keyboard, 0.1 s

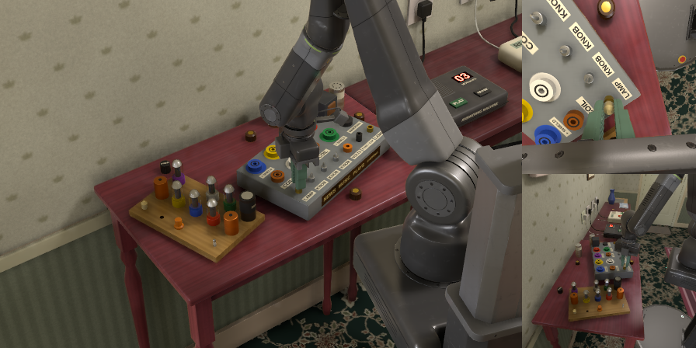R 43 1147 1391, 0 100 0, 32 0 -95, 13. Camera 2025, -2 63 78, 100 3 0

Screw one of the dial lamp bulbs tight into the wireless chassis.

> e12 x6
